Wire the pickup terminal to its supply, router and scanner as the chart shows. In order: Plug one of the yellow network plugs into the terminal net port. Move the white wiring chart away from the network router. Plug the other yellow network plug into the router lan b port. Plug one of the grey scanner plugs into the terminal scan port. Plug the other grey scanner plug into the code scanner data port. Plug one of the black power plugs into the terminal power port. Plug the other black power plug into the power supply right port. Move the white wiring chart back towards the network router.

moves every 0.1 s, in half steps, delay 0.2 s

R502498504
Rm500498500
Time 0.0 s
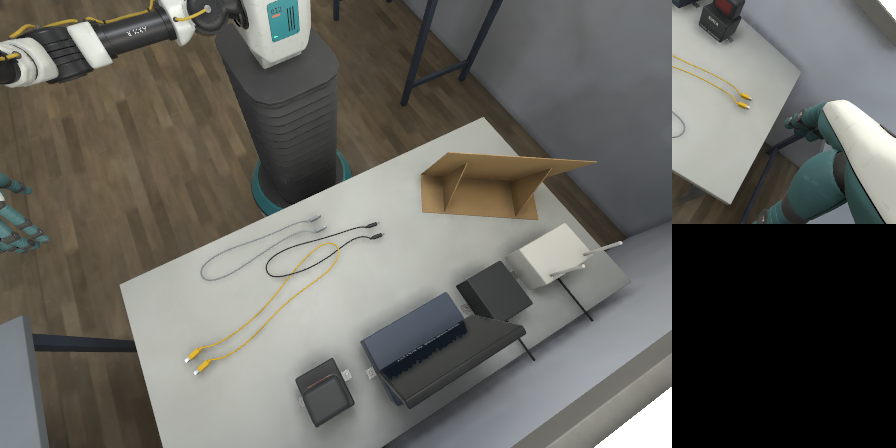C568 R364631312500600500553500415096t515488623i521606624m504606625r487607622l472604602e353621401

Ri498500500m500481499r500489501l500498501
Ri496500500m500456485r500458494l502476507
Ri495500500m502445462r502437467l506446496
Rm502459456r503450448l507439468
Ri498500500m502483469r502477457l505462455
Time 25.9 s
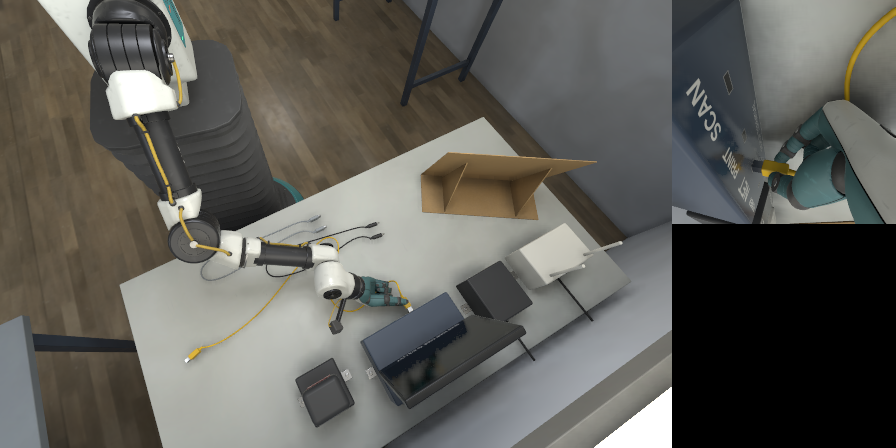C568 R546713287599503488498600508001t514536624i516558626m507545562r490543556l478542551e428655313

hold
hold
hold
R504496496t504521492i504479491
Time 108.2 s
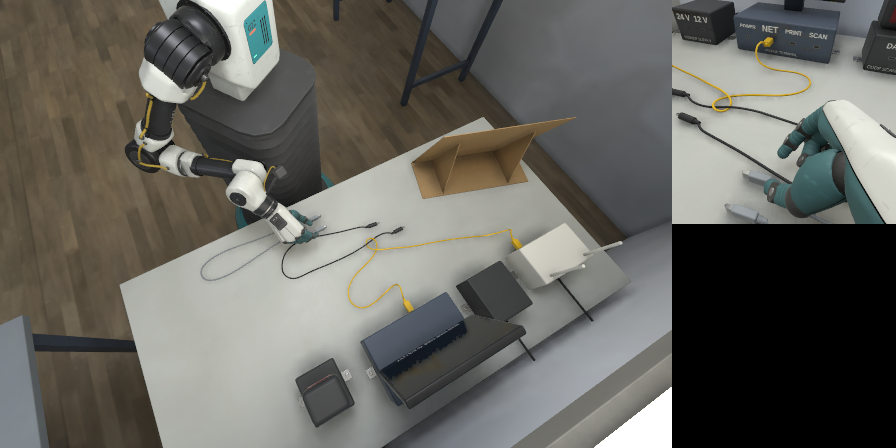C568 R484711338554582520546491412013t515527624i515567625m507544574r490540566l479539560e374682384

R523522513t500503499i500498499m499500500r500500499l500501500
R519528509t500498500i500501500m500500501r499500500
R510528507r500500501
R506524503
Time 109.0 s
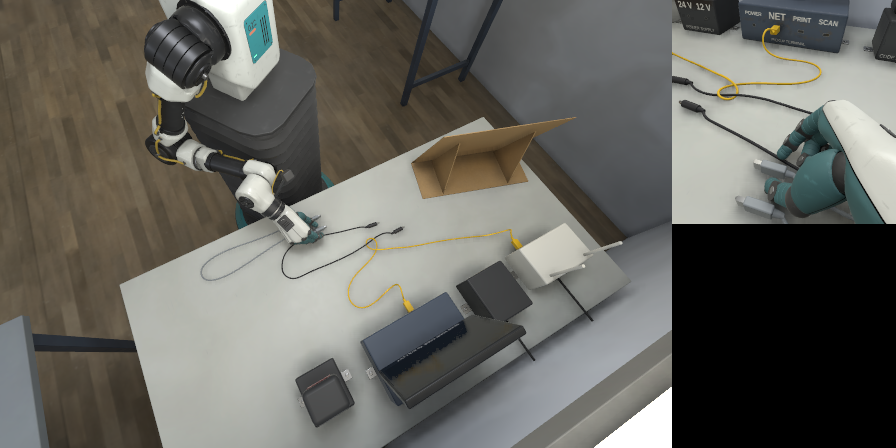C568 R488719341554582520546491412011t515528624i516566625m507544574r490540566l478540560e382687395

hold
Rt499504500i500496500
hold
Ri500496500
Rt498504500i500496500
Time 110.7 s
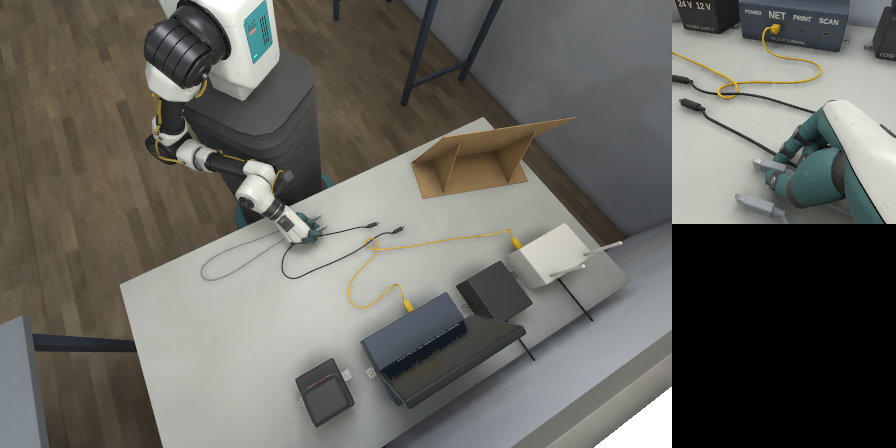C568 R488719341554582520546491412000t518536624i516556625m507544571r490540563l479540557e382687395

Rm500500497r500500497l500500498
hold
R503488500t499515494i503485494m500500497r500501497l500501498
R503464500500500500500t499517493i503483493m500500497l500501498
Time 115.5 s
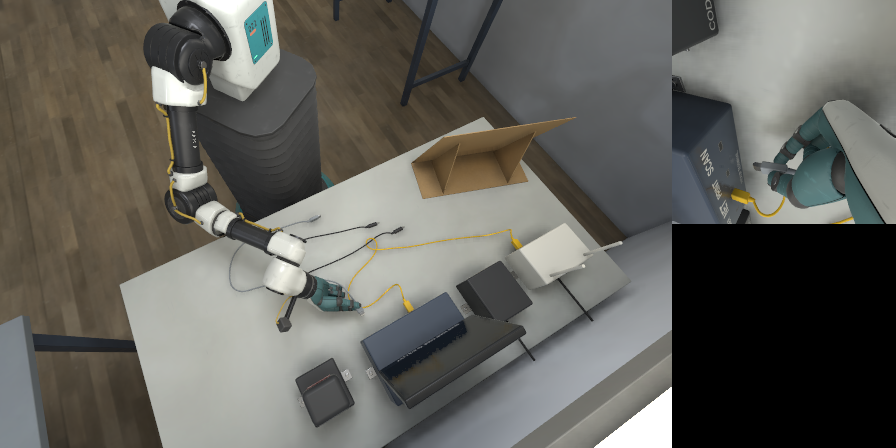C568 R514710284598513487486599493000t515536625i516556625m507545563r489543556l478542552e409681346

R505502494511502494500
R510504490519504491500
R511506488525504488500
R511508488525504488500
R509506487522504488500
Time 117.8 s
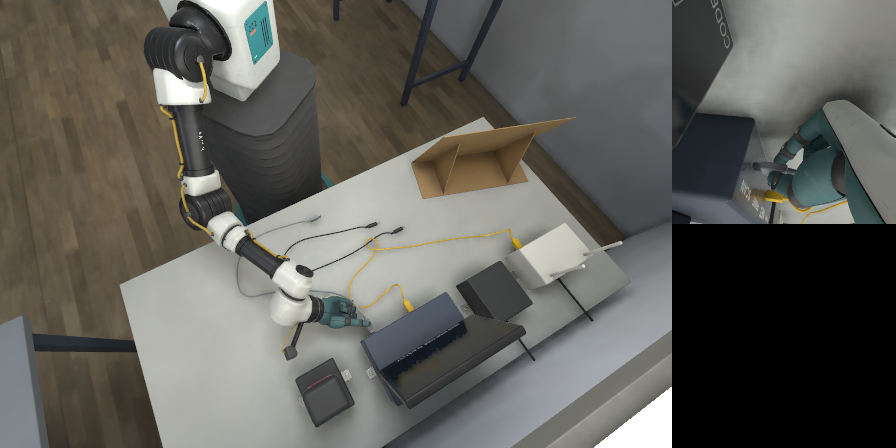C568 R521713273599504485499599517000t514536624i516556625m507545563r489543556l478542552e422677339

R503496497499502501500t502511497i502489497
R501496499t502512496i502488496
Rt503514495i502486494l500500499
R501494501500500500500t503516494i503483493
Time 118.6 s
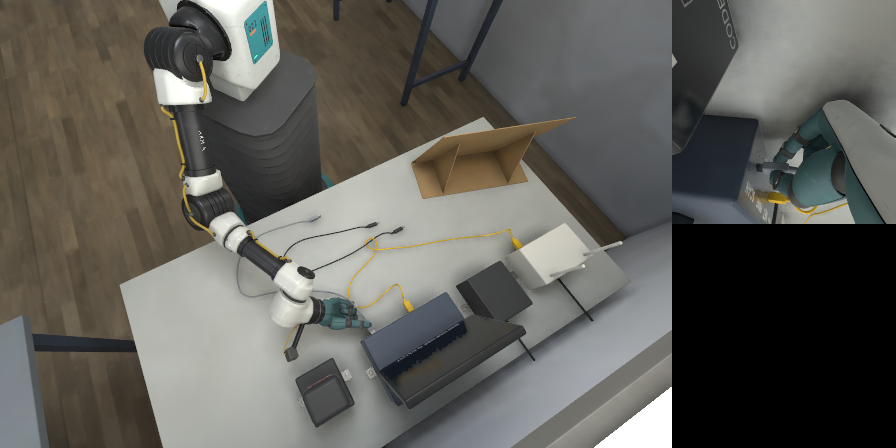C568 R521713272599505484498599517000t513538624i516556626m507545563r489543556l478542551e423677339

R503494497t504520492i504479491
R505492494t505526489i506473487
R507492493t505527488i505472486
R510490493i506472486
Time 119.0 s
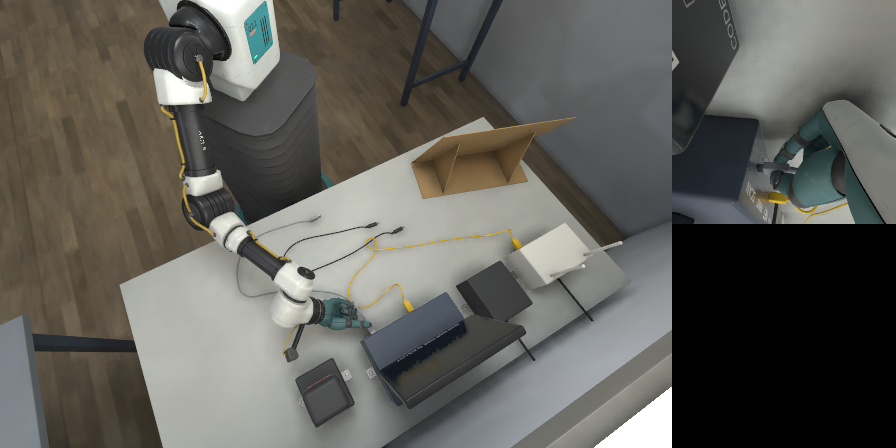C568 R522713272599505485498598517000t513539624i516556626m507545563r489543556l478542551e423677339

R510490493
R510490490
hold
hold
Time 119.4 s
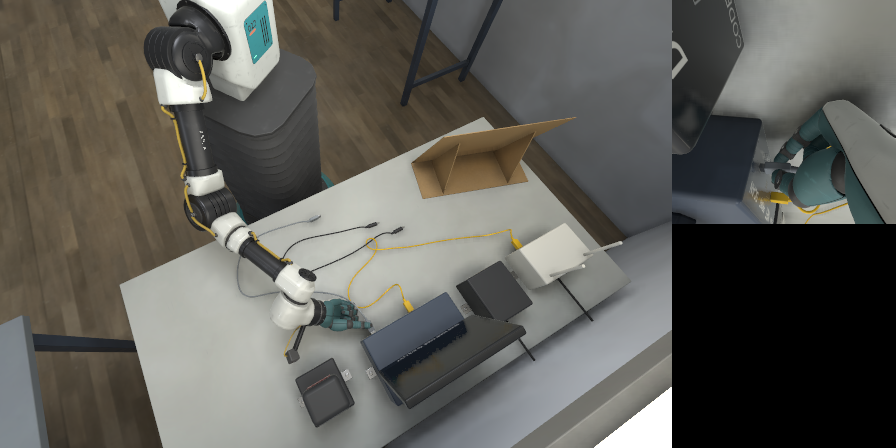C568 R522713272599505485497598518000t512540623i516556626m507545563r489543556l478542551e425677338

R508490494
hold
hold
R510488493
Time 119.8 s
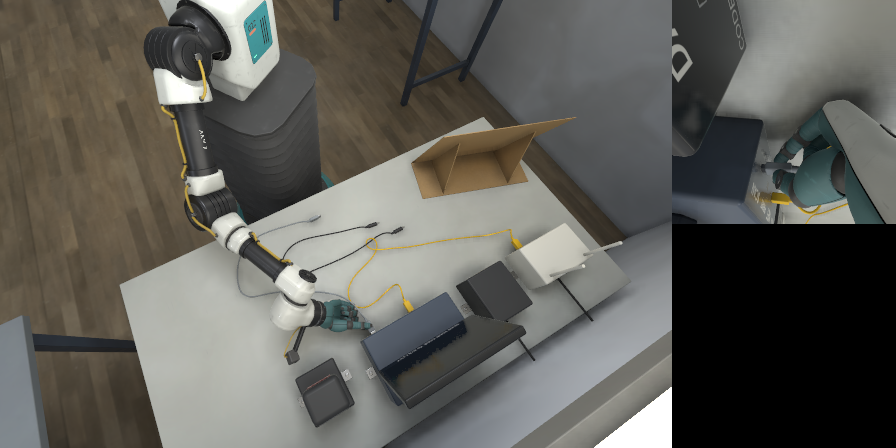C568 R522713271599505485497598518000t511540623i516556626m507545563r489543556l478542551e425676338

R511488491
R511486488
R511486488
hold
hold
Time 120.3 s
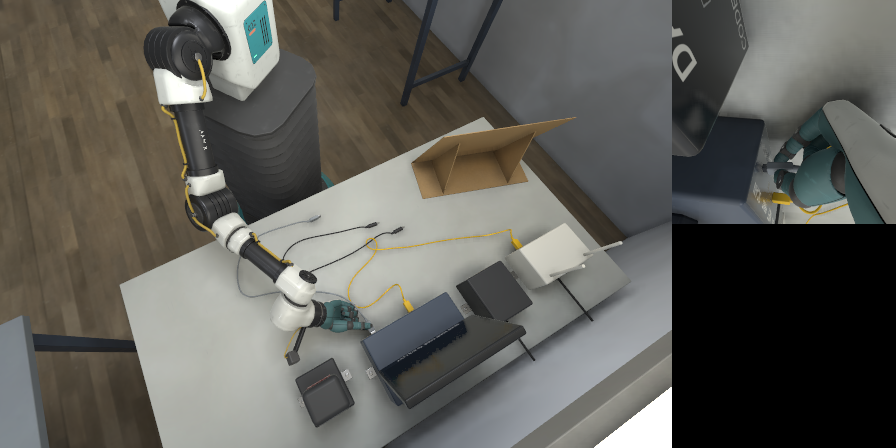C568 R522713271599505485497598518000t510541623i516557626m507545563r489543556l478542551e425676338

hold
R512486490t510530485i508464480
R514486488t510531483i508463478
R514486485t510531483i508462478
hold
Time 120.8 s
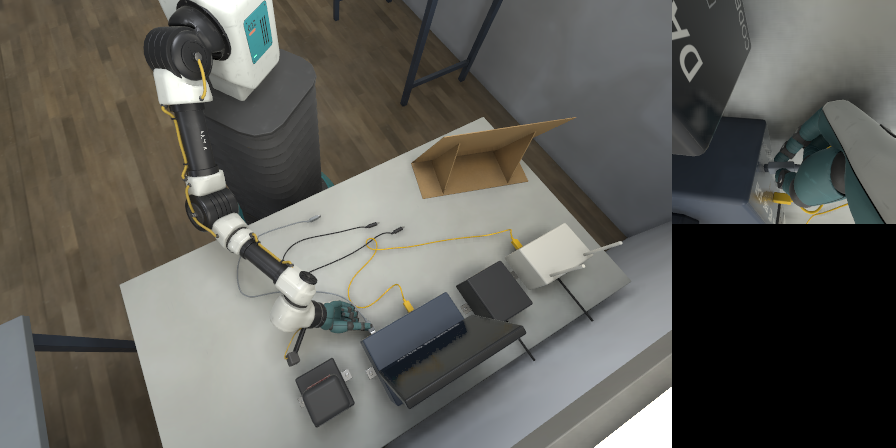C568 R522713270599506485497598518000t508543622i516558626m507545563r489543556l478542551e426676338

R514486488
hold
hold
hold
hold
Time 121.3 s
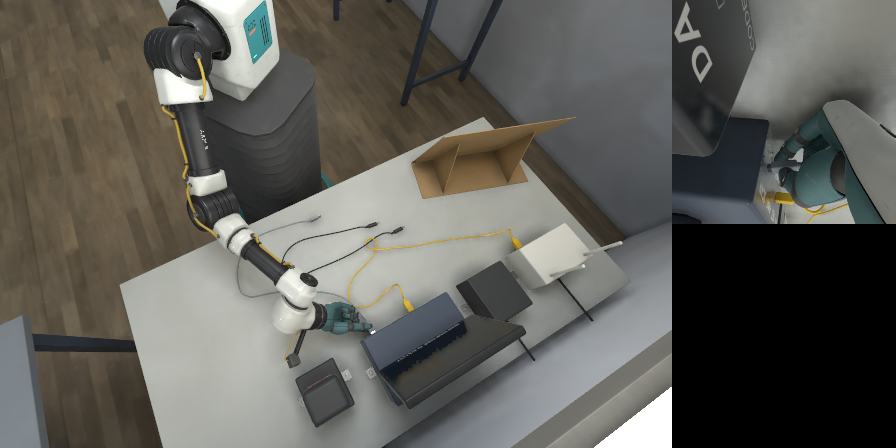C568 R523712270599506485497598518000t506545621i516559626m507545563r489543556l478542551e427675337

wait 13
R512484490
R514482488
R512482487
R514482485
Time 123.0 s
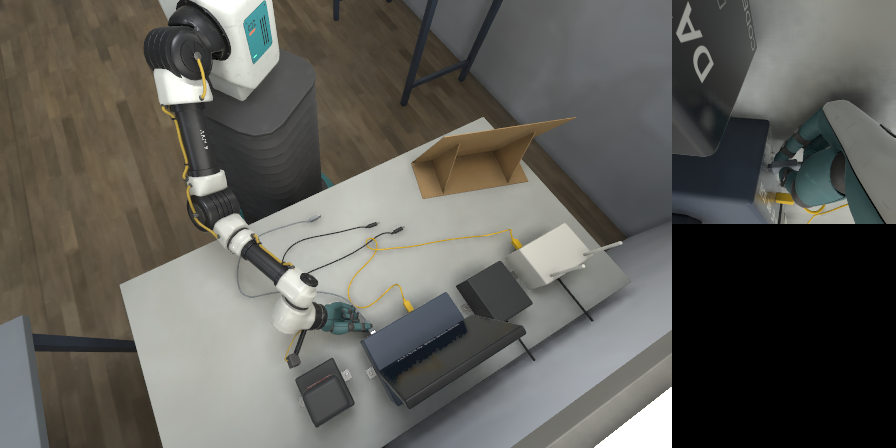C568 R523712270599506485497598518000t506545621i516559626m507545563r489543556l478542551e427675337

hold
hold
hold
hold
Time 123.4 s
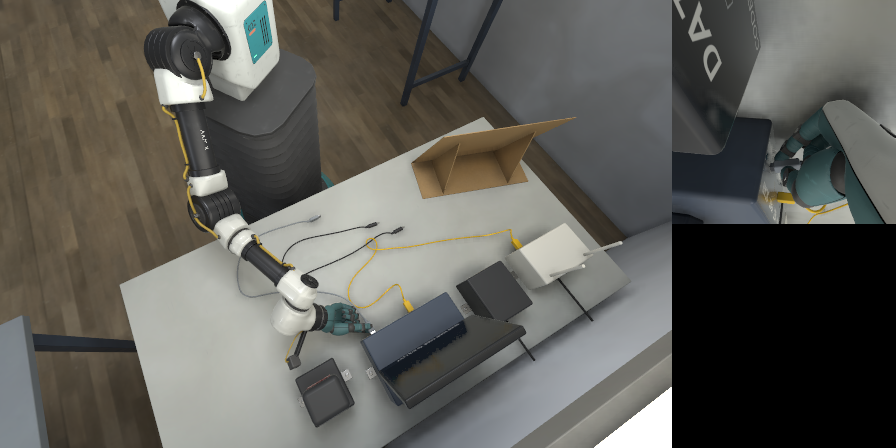C568 R523712269599506485497598519000t505547620i516560626m507545563r489543556l478542551e428675337

hold
hold
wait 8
R507482498t514525487
R503480506t513516493i506469485m500500502r500500502l501500501
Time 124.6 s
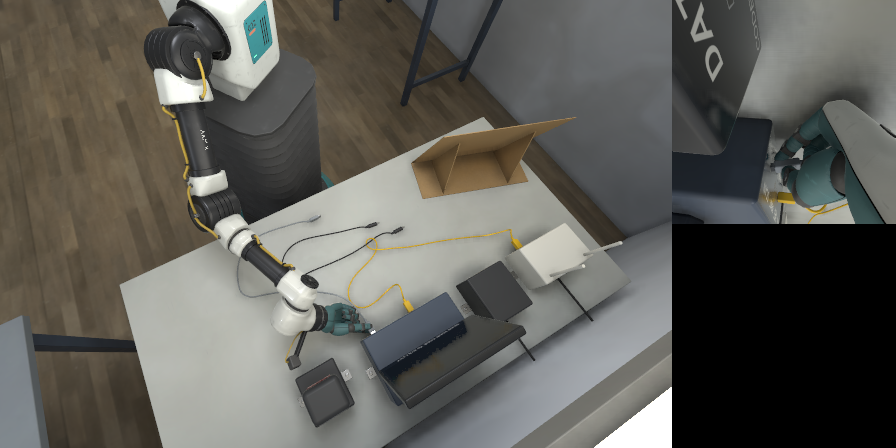C568 R523712269599506485497598519000t505547619i516560626m507545563r489543556l478542551e428675337

R503480508494502500500t511497501i502489495m500499507r501498506l501498505
R504478504493500504500t508484504i499503498m500499506l500499505
R501480501489500512500t508483504i499505499m499499508r500498507l501498507
R497482497486500517500t505486503i499505500r500499505
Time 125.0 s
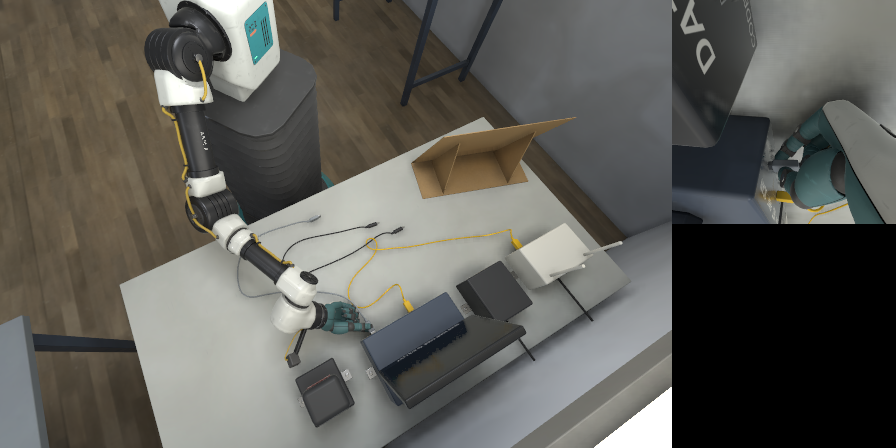C568 R523711270599507484495598517000t512540622i516561625m507544569r490541561l478540555e426676338

R490484496484500526500t501494501r500499503
R484482493483500530500t501499500m500500502r500500501l500500501
R480476492481500535500t501500500i500499499m500500501
R477470495481500535500i500498499
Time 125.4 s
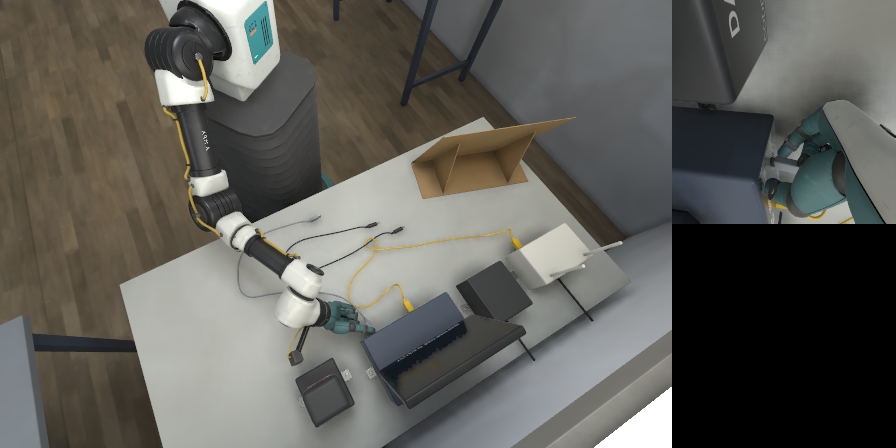C568 R521709269596520484481598507012t514528624i515568626m506543574r490540566l479539559e428676338

R483470501483500530500i500499500
R490474507485500525500
R496470513485500527500i500499500
R496466516484502532500t500501500i500499500
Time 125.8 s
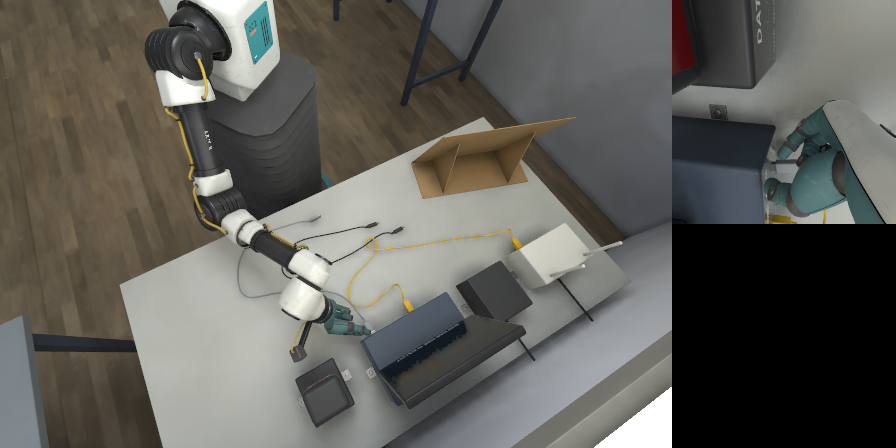C568 R518705268591537481461592497011t515528624i515566625m506543574r490540566l479539559e431676339

R496460516481502535500
R496462516481500535500
R496464516483500530500
R496468513485500527500
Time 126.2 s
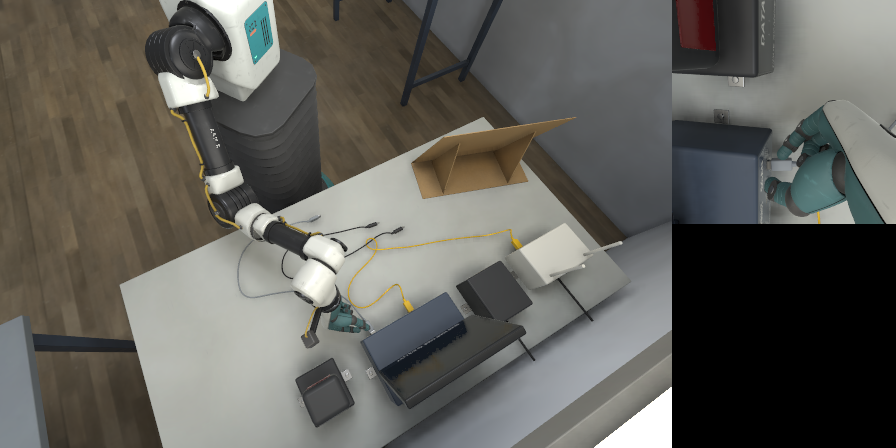C568 R517700270581553475443581487010t516529624i515565625m506543574r490540566l479539559e440677343

R498474511487500523500
R497478509491500519500
R499488507
hold
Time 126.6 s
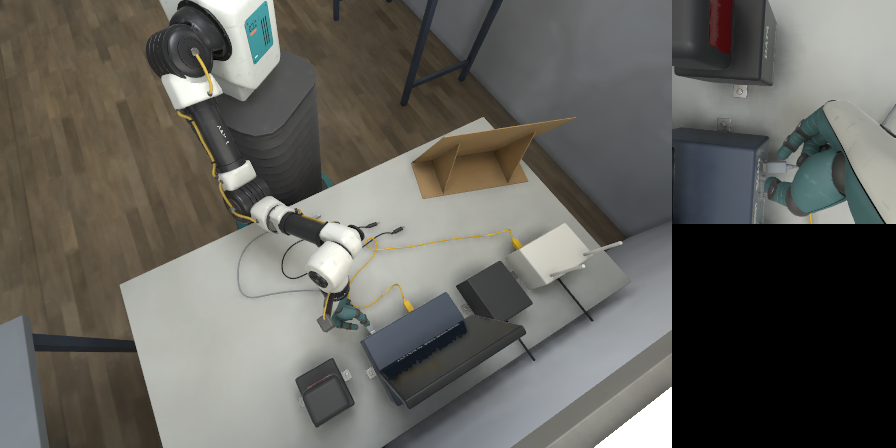C568 R516696272573562471432571481010t516529624i515565625m506543574r490540566l479539559e447677345

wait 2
Rt499498500i499502500
Rt499490502i499512502
Rt499476502i499526502
Rt500466500i500534499
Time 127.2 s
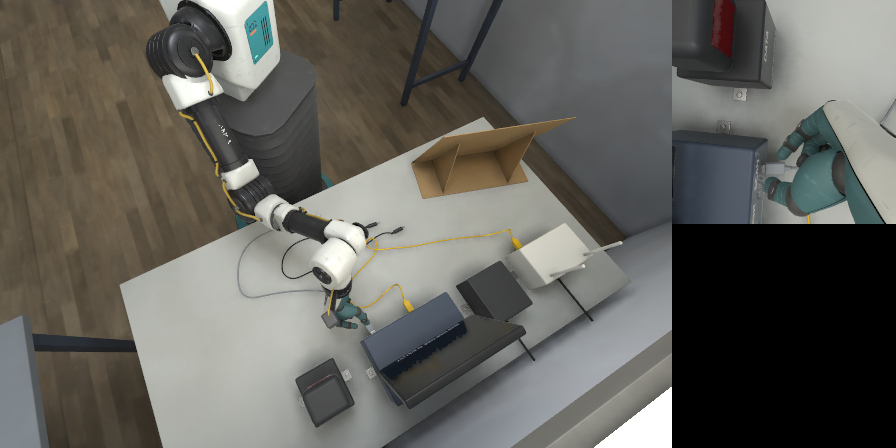C568 R516695272571564470430569480011t515529624i515566625m506543574r490540566l479539559e449677346

Rt501469497i501527496
hold
hold
hold
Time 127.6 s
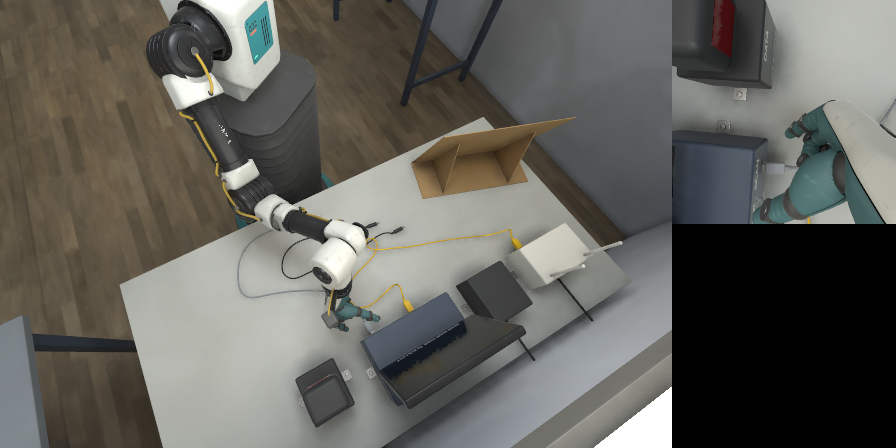C568 R516695272571564470430569480061t515496625i515600625m506543574r490540566l479539559e449677346

hold
R495482520499496504500t500515501i500489501
R494468538499490510500t500516500
R498462552498482517500t500514498i500487500
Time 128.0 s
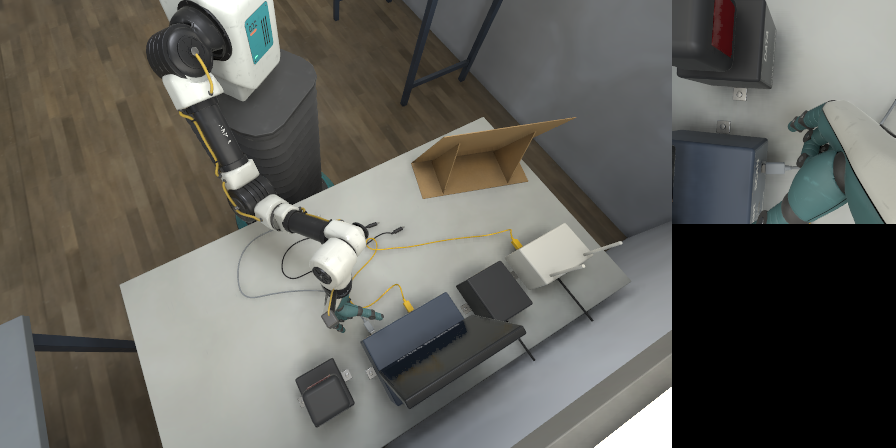C568 R516695272571564470430569480071t515488623i515605624m506543574r490540566l479539559e449677346

R503472552499476521500t500509492i500487489
R514504535499474524500t500511485i500486484
R520538511499474524500t500510486i501490485
R524566492501478520500t501511490i501491492
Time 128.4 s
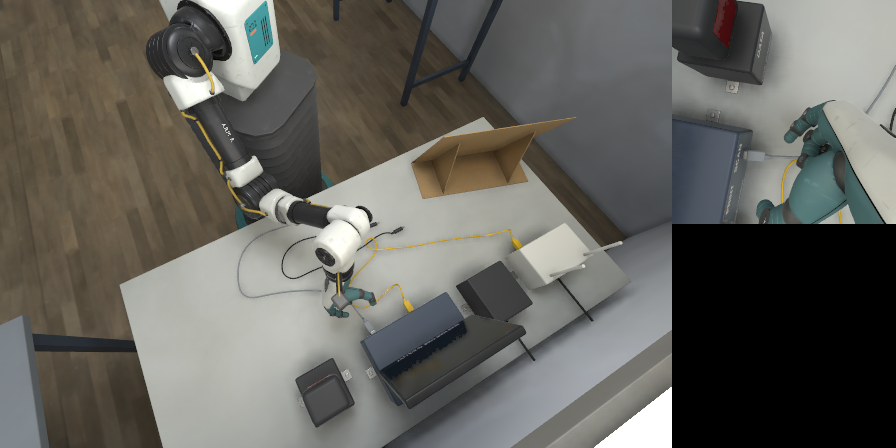C568 R516691281566572479425559469037t516510616i515581616m506543574r490540566l479539559e453678350

R518572487501482514500t501510496i501490498
R511562488500488508500i501494499
R507548493500492506500t500503500i500495500
R503524497i500497500
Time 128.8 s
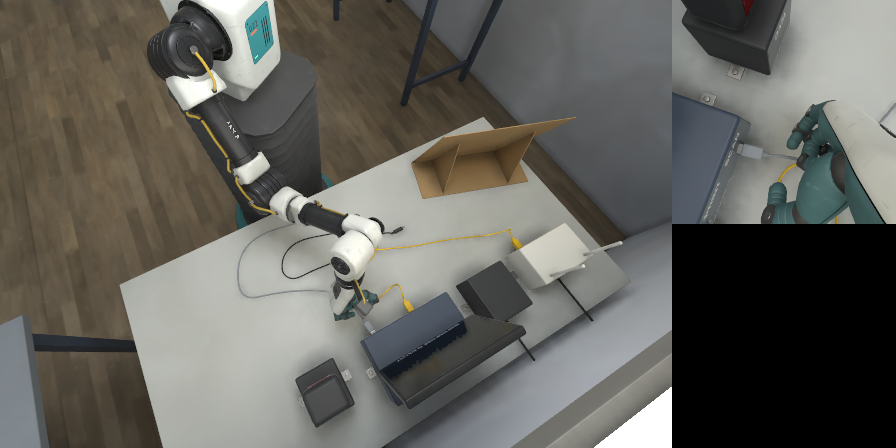C568 R519704280559579487424551460019t517523607i517570608m506543574r490540566l479539559e457678352

R501508501
Rt500503500
Rt501504498i501495498m500500499
Rt501502499i500500499m500501500
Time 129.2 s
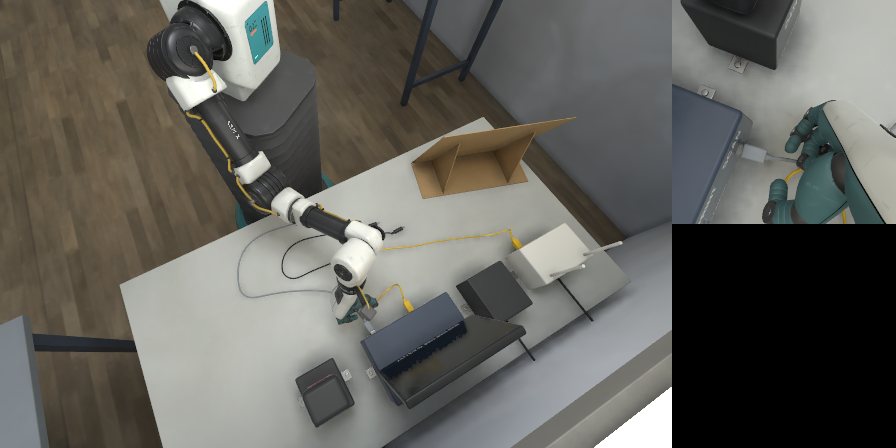C568 R520708279559580488424550459017t516524607i517568608m506543574r490540566l479539559e457677352

R501502499i500501500m500501500
R508514494m500500501
R511524491501500501500
R510528493
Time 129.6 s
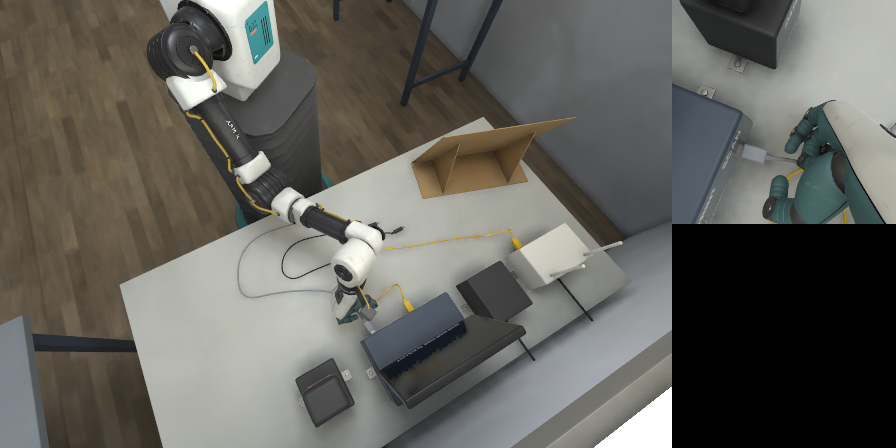C568 R520709278559580488424550459015t517526606i517567608m506544574r490540566l479539559e458677352

R504522496
R501516499
R500508500
hold
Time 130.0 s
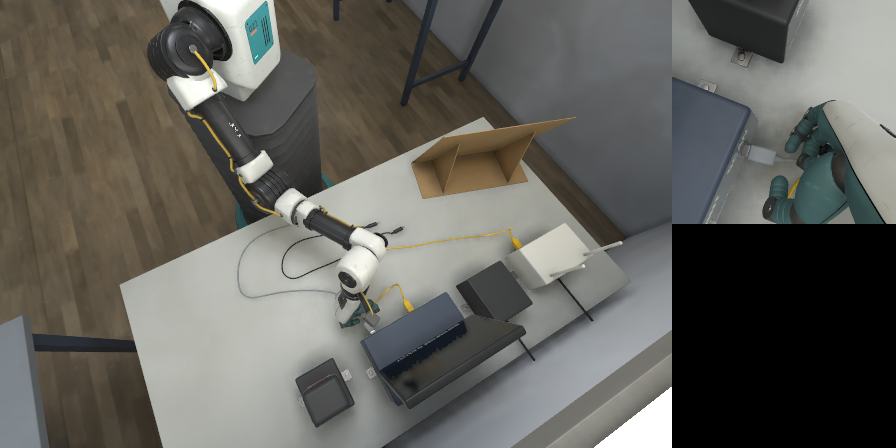C568 R522714277558581489423550459014t517526606i517568608m506543575r490540566l479539559e459676352

hold
hold
Rt500505500i500495500
hold
Ri501495500
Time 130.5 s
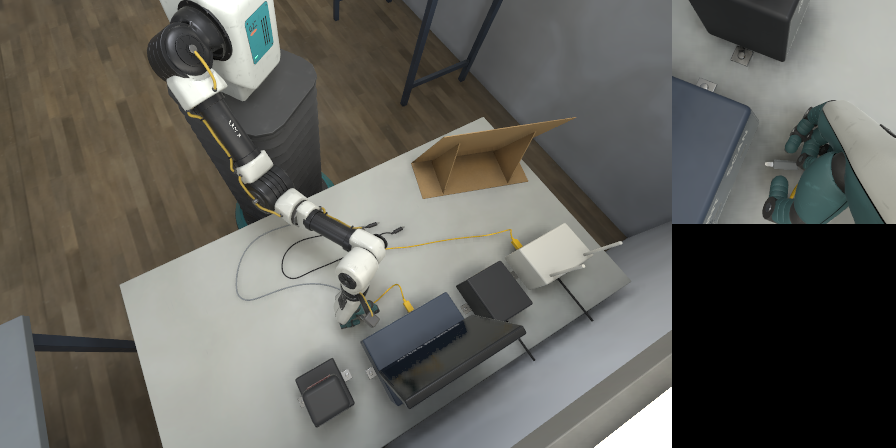C568 R522715277558581489423550459014t517526606i517567608m506543575r490540566l479539559e459676352

Ri501495500
Rt500501500i501495500
Rt500502500i500495500
Rt500503500i500495500
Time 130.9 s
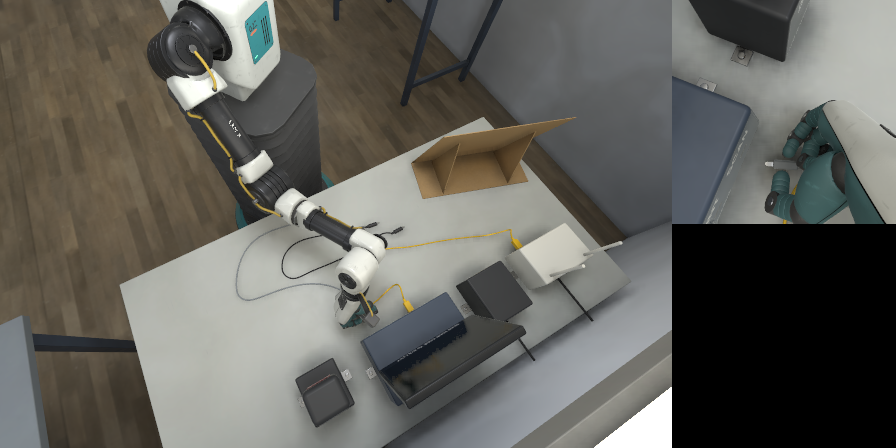C568 R522715277558581489423550459005t517531606i518560608m506543574r490540566l479539559e459676352

Rt500504500i500495500
Rt500504500i501495500
Rt500503500i501495499
Rt500503500
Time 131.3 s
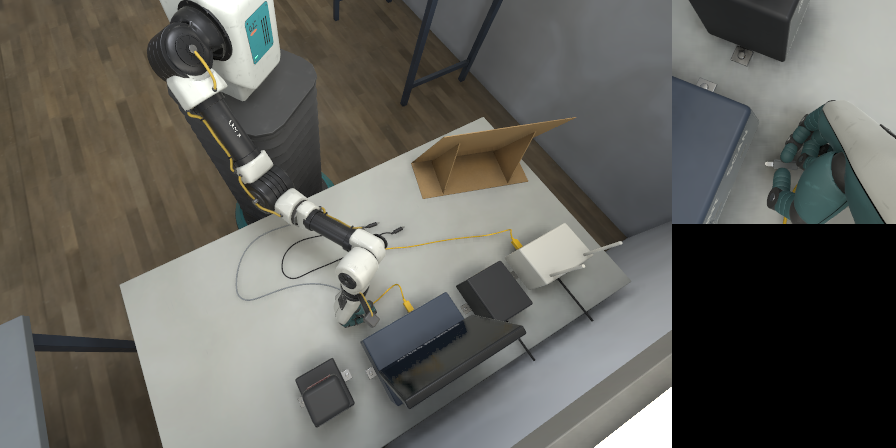C568 R522715277558581489423550459000t517535606i519555608m506543574r490540566l479539559e459676352

Rt500503500i500498500
R500496500t500503500
R503496497t500504500
R505496494t500505500
R507494493t500502498i500497498
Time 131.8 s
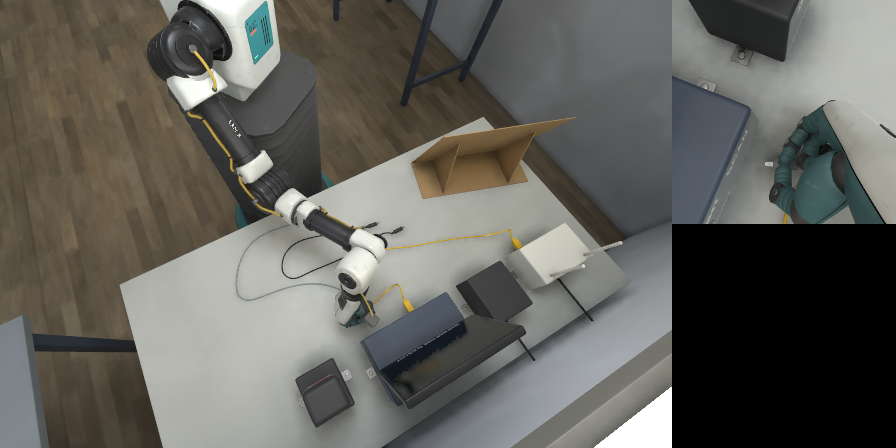C568 R522715277558581489423550459000t517539607i519552608m506543574r490540566l479539559e460676352

R508494494t501502498m500500497r500500498l500500498
R508494494i501496498r500500497
R507494493m500500497r500500497l501500497
R507496493t500502499m500500497r500500497l501501498
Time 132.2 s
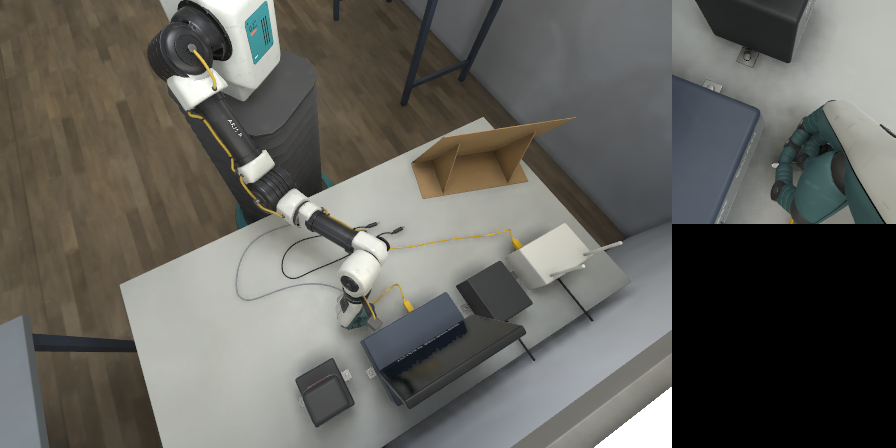C568 R523715275558581489423550459000t517540606i519551608m506543574r490540565l479539559e461674351

R505494494m500500497r500501498l500501498
hold
R499496501i500498499r500501499
hold
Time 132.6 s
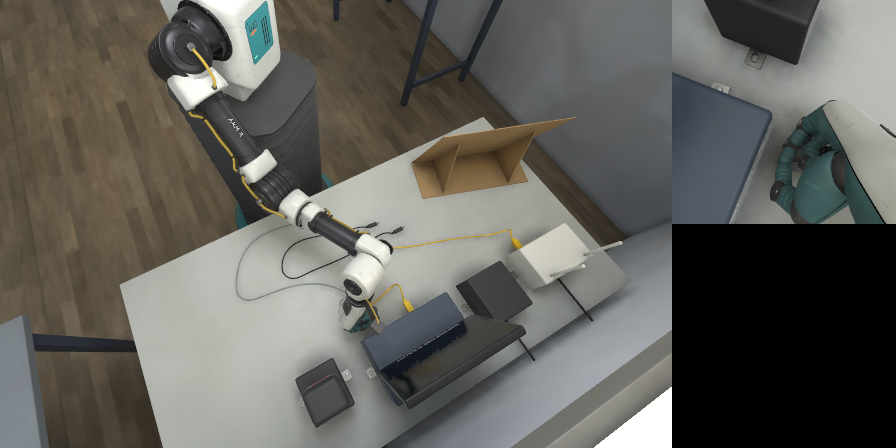C568 R525715273558581489423550459000t518540606i520551608m506543569r490540562l479540556e463672350

Rt500502499
Ri500499499
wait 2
R500496500
R499498499
R498498496
R498500496
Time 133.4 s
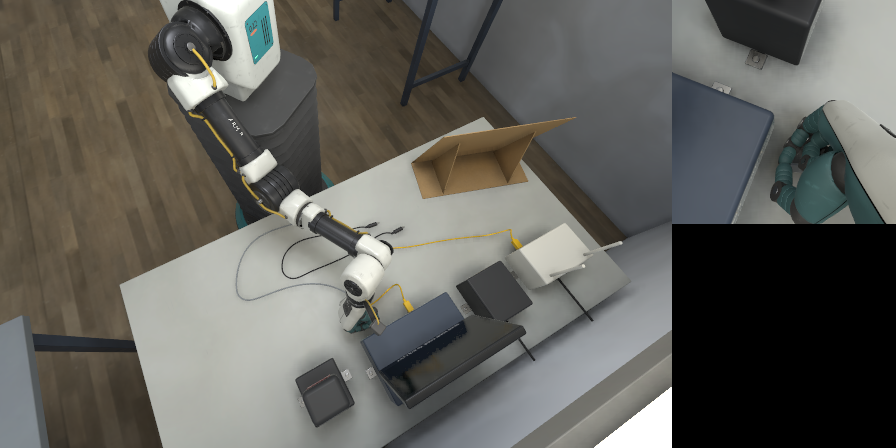C568 R525715273558581489423550459000t517540606i519551608m506543569r490541561l478540555e463672350

hold
hold
hold
hold
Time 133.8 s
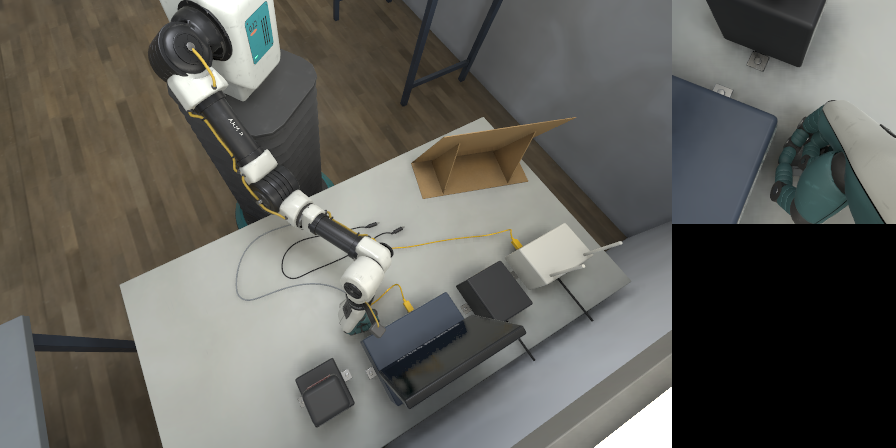C568 R525715272558581489423550459000t517540606i519551608m506543569r490541561l478540555e463671349

hold
R495490509t500499499i500501499
R492484517t500491501i499510501m500500502r500500502l501500501
R484474532t499483501i497520500m500501504r500499504l500500502
R479468543t499482501i497522500r500499505
R476468543t499487501m500500502r500499503l500500502
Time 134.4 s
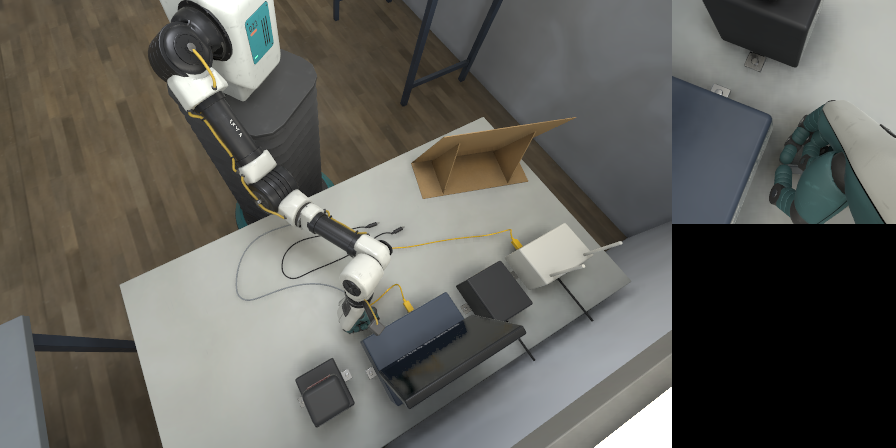C568 R523713274558581489423550459006t517531607i518561608m506543571r490541563l479540556e461674351

R480474536t500494499m500500502
R488484522i500501500
R495492512l500499501
Ri500499500
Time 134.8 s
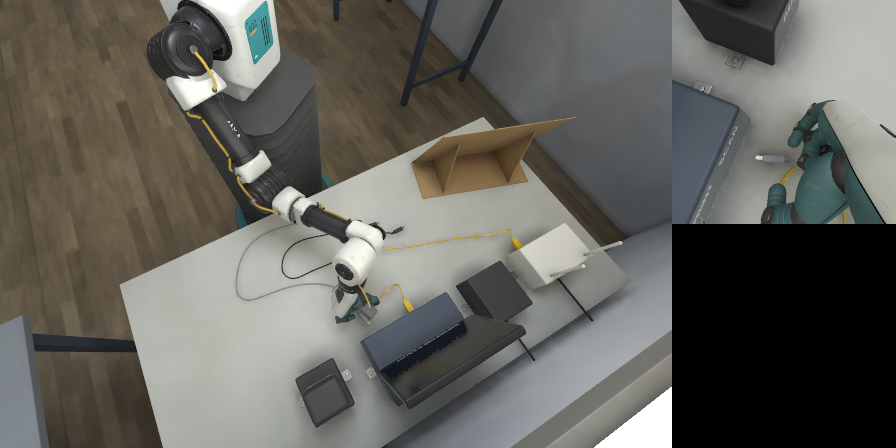C568 R520709281558580489423550459026t517519607i516576608m506544574r490540566l478540558e457678353

R500496503
Rl501500501
Rt500500501i500501502
Rt501496508i499507510
Rt502487515i498519516
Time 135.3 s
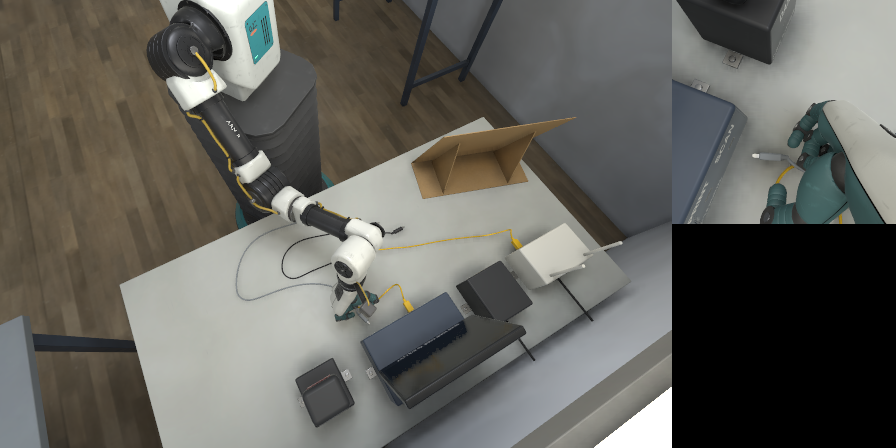C568 R520709281558581489423550459026t517519606i516575608m506544574r490540566l479539559e457678354

Rt500476516i499524513
Rt500474509i500518506
Rt499482502i501511500
Rt498492499
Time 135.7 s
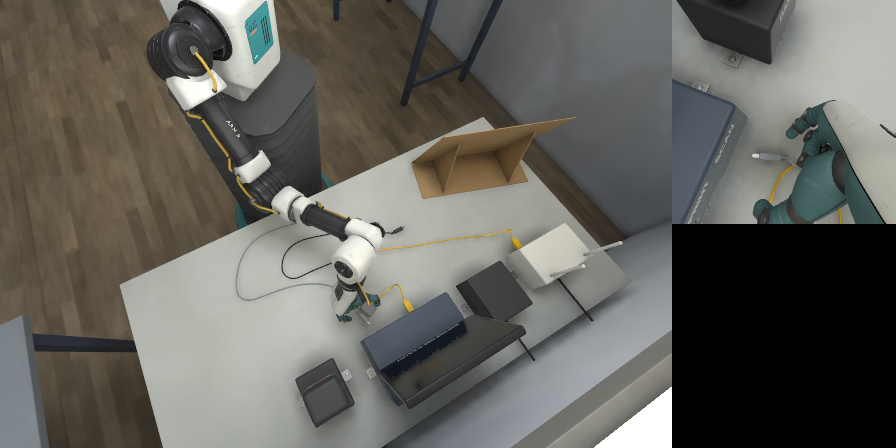C568 R520709281558581489423550459056t518500624i514599625m506544574r490540566l479539560e457678354

hold
hold
R493486499495496506500t499511501i500489501
R486472495489490515500t499516501
R478460491484486523500t500515501i500487501
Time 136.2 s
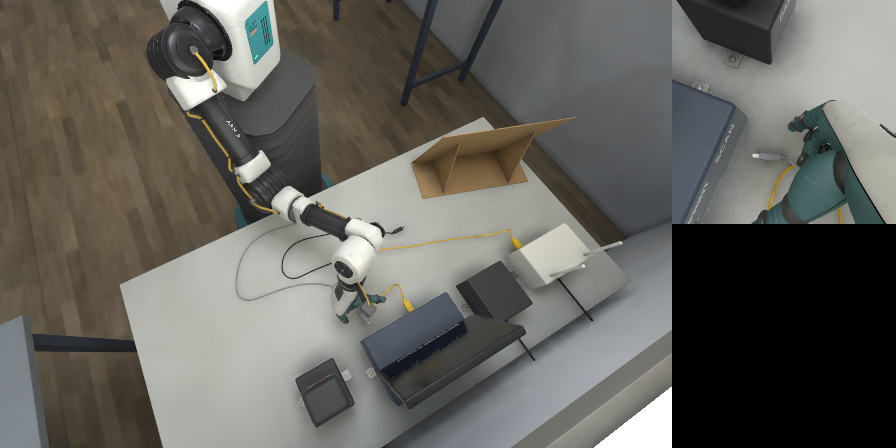C568 R519708281558581489423549459068t515491624i515602625m506544574r490540566l479539560e457678354

R476456488480484530500t500512500i500487500
R478464488477482533500t500513500i500487500
R484476491477482533500t500513500i500488500
R493496499474482531500t500511500i500488500
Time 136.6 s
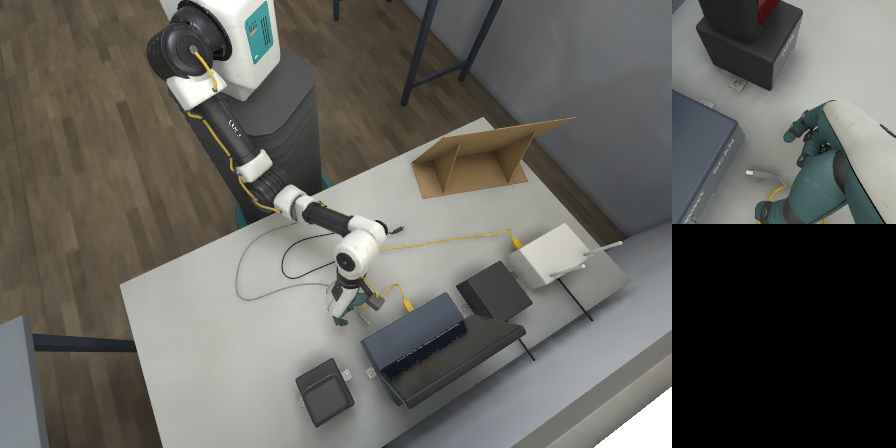C568 R515702278544588484421529446040t515509625i515584625m506544574r490540566l479539560e459678354

R503514506471484528500t500509500i500488500
R512534517468484522500t500509500i500488500
R516542521469486515500t500509500i500495500
R516540523475486509500t500503500i500496500
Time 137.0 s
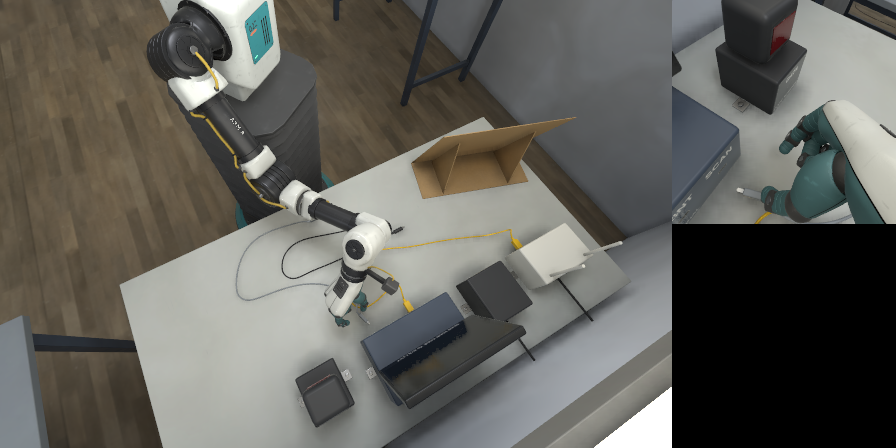C568 R514703277531592474424507435022t515521625i515571625m506544574r490540566l479539560e461679358

R512530522482490505500i500499500
R508518515489494503500t500504499i500493499l500500499
R503506508494498500500t500501500i500499500l499500500
Rt501509498i501492498m500499499r500500499l500500499
